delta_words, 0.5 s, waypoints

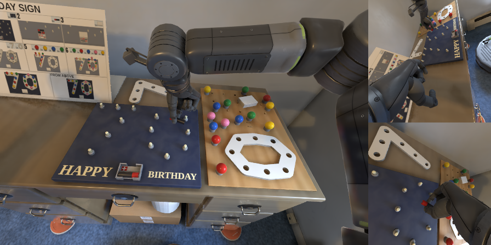R 2 338 316, -6 97 -24, 44 24 87, 1, tips 15 36 125, 16 59 125, 7 45 63, -10 43 56, -22 42 51. L -429 257 221, 0 100 0, -88 0 -48, 31, tips 16 -15 107, 16 -79 107, 6 -44 74, -10 -40 66, -22 -39 59. Base. Head -15 33. Camera 410, 6 75 66, 100 -8 0

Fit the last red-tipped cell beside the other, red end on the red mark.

R left 94 down 2 near 114 tipnear 7 ccw 19 tipleft 4 close 1t502516495i503486495m500500500r500500500l501498502 L right 0 tipaway 0 open 1t500500500i500500500m500500500r500500500l500500500 B500500500 E500500
